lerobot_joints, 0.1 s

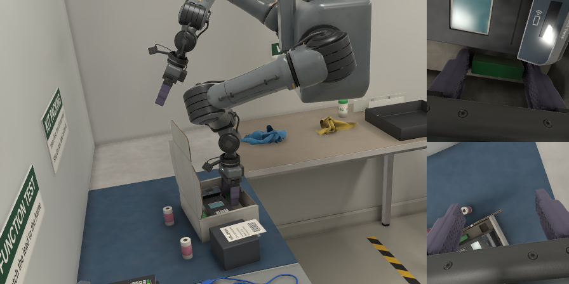R joints 127 33 -118 122 -66 -7 -4, 509 -150 391, 50 0 -87, 0 -100 0, 91. L joints 74 -6 -119 91 -66 -21 27, 312 -57 38, 8 3 -100, 31 -95 0, 70. Torso joints 496. Base. Camera 311 1341 797, 3 -93 -37, -100 1 -10
{"right_j1.pos": 127.5, "right_j2.pos": 33.0, "right_j3.pos": -118.2, "right_j4.pos": 122.3, "right_j5.pos": -66.2, "right_j6.pos": -7.2, "right_j7.pos": -3.7, "right_grip.pos": 96, "left_j1.pos": 73.9, "left_j2.pos": -6.4, "left_j3.pos": -118.7, "left_j4.pos": 91.2, "left_j5.pos": -65.8, "left_j6.pos": -21.1, "left_j7.pos": 26.9, "left_grip.pos": 74, "t1.pos": 495.8, "forward.pos": 0.0, "left.pos": 0.0, "turn_left.pos": 0.0}

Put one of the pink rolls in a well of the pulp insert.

{"right_j1.pos": 126.4, "right_j2.pos": 33.7, "right_j3.pos": -118.5, "right_j4.pos": 121.6, "right_j5.pos": -63.8, "right_j6.pos": -7.9, "right_j7.pos": -8.9, "right_grip.pos": 96, "left_j1.pos": 76.3, "left_j2.pos": -6.2, "left_j3.pos": -117.6, "left_j4.pos": 94.1, "left_j5.pos": -67.4, "left_j6.pos": -19.8, "left_j7.pos": 29.3, "left_grip.pos": 74, "t1.pos": 495.9, "forward.pos": -0.1, "left.pos": 0.0, "turn_left.pos": 0.0}
